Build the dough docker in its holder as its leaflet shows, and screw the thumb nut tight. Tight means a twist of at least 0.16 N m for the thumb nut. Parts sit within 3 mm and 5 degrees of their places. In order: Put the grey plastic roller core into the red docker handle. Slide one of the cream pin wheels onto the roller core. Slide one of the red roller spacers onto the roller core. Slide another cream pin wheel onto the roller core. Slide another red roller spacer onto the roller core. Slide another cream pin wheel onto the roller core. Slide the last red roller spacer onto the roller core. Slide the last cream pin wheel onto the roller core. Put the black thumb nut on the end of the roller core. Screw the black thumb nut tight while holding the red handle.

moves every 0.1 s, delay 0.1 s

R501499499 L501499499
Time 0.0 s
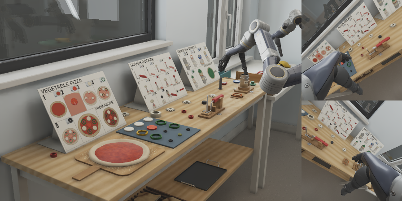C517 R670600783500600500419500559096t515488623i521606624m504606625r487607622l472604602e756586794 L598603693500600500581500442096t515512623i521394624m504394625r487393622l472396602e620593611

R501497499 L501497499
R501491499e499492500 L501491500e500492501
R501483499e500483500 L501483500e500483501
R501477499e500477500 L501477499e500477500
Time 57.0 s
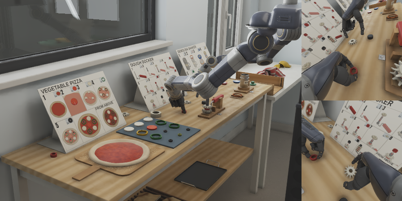C517 R558664793492594467403500523044t515506625i515587625m506544574r490540566l478539560e665606794 L545674752534594504511500401011t516472624i515434625m507456569r490460561l479460555e559612655

L501493499m500500497r500499497l500500498
L502485499t500493498i501507498m500500497l500499498e494494496
L504477497t500497499i501504499e493493491
L507472494500498500500r500498500l500499500e494494486
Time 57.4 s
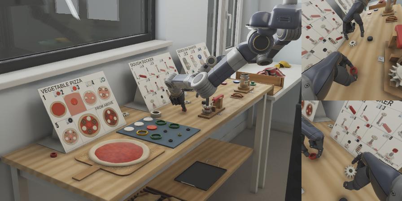C517 R558664794492594467403500523044t515506625i515587625m506544574r490540566l478539560e665606794 L545670752534594504511500401011t516472624i515434625m507456565r490459558l478460552e558611654

L513469489500496500500t500496499m500499501
L520470485500495500500t500494499r500499501l500500501
L523471483500494500500t500493499i500506499
L525471483500494500500t501492498i501507498m500500499r500500499
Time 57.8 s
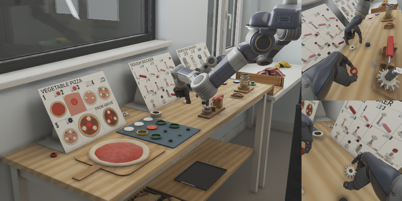C517 R558664793492594467403500523044t515506625i515587625m506544574r490540566l478539560e665606794 L553656746533594507519500402012t515472624i515433625m507455566r490458559l478459553e558610641

L524473483500494499500t501492498i501509498l500500499e504499479
L523475483499494499500t501491498i502510497m500500498r499499498l500499498e503499482
L519480486499495500500t500490497i501511497e503500487
L515485490500497500500e503500491
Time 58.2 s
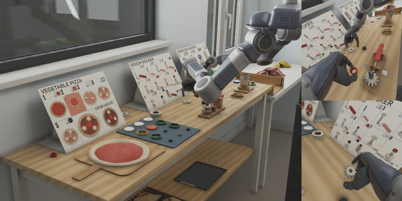C517 R558664793492594467403500523044t515506625i515587625m506544574r490540566l478539560e665606794 L561646740532594509527500404012t516472624i515434625m507456564r490457557l478458552e560610634

L511489493500498499500m500499499r500500499
L508492495500498499500t501491498i502508498
L505494496t501495499i501505499
L504496496t500496499i500504499m500501502r500500501l501501501
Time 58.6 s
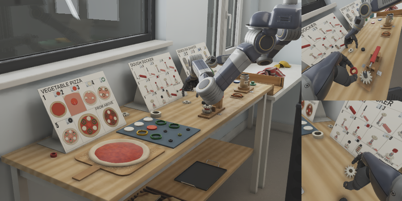C517 R558664793492594467403500523044t515506625i515587625m506544574r490540566l478539560e665606794 L566641737533594511531500405012t516472624i515434625m507455563r490457556l478458551e561611631

L503497497i500504499r500501502l501501502
L503498498500499500500m500501503r500501502
L502498499r500500502
hold
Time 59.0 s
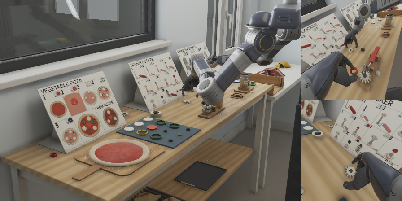C517 R558664793492594467403500523044t515506625i515587625m506544574r490540566l478539560e665606794 L567640737533594511532500405012t516472624i515434625m507456566r490458558l478459553e562611630

hold
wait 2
L510500500499501500500
L519501501499502500500
L521503502
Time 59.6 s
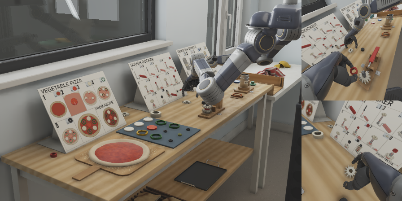C517 R558664793492594467403500523044t515506625i515587625m506544574r490540566l478539560e665606794 L568640737533594510531499405012t516472624i515434625m507456566r490458559l478459553e562611630

L517506502500501499500
L510510501
L503513499
L500511499
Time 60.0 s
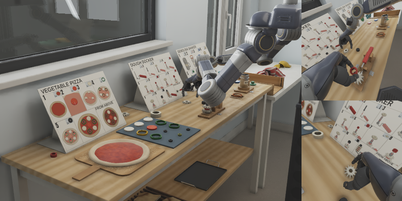C517 R558664793492594467403500523044t515506625i515587625m506544574r490540566l478539560e665606794 L575643738534594509529499404012t516472624i515434625m507456566r490458559l478459553e564613631

L501508499
L501507499
L501506499
Le497498500
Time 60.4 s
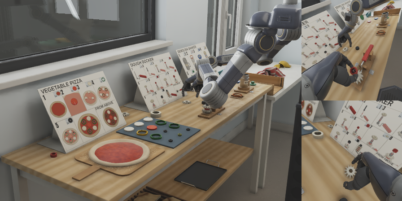C517 R558664793492594467403500523044t515506625i515587625m506544574r490540566l478539560e665606794 L575648738534594509529499404012t516472624i515434625m507456566r490458559l478459553e566615631

hold
hold
hold
L501508499
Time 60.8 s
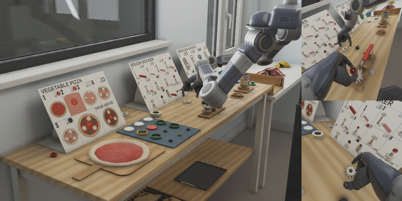C517 R558664793492594467403500523044t515506625i515587625m506544574r490540566l478539560e665606794 L575649738534594509529499404012t516472624i515434625m507456566r490458559l478459553e565615630

L501517499
L500520499
L500518499
L501514499
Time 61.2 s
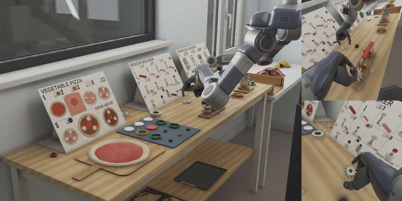C517 R558664793492594467403500523044t515506625i515587625m506544574r490540566l478539560e665606794 L575654738534594509529499404012t515472624i515434625m507456566r490458559l478459553e567617630

L501508499
L500504499
hold
hold
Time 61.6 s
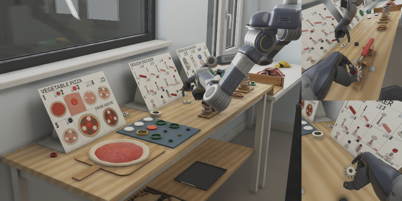C517 R558664793492594467403500523044t515506625i515587625m506544574r490540566l478539560e665606794 L575659738534594509530499404012t515472624i515434625m507456566r490458559l478459553e569618630

R495508502500501500500t500502500i500495500 Lt501497500i501504500l500500501
R489515505500502500500t500503500 L501499499t500499500i500501500l500500501
R489517505500502500500i500495500 Lt500501500i500499500l500500499
R492515504t500503500 Lt500502500i500498500l500500499
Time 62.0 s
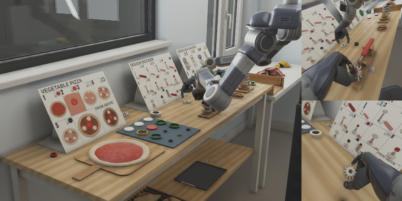C517 R556668795492594467403500525041t515508625i515584625m506544574r490540566l478539560e661607793 L575659737534594509530499404013t516473624i515433625m507456566r490458559l478459554e569618630

R497514502t500503500 Lt500503500i500497500
R500511500 Lt500504500i500496500
R501506500t500501500i500497500 Lt500506500i500494500m500501504r500500502l501501502
R501502499t501505500i501493500m500500498r500500498l501500498 Lt500505500m500501505l501502503
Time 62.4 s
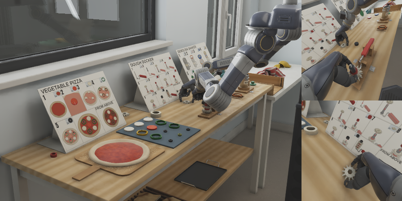C517 R553674796491594467403500526037t515511625i515581625m506544574r490540566l478539560e657608790 L575659737534594509530499404019t515477624i515429625m507456566r490458559l478459553e569618629

Rt500506500i501493500m500500497r500500497l501500497 Lt500504500i500497500m500500506l500501502
Rt500502500i500503500m500500501r500500501l501500500 Lr500500502l500500502
Lm499500503
Rt499501499r500500502 Lr500500502l501500502
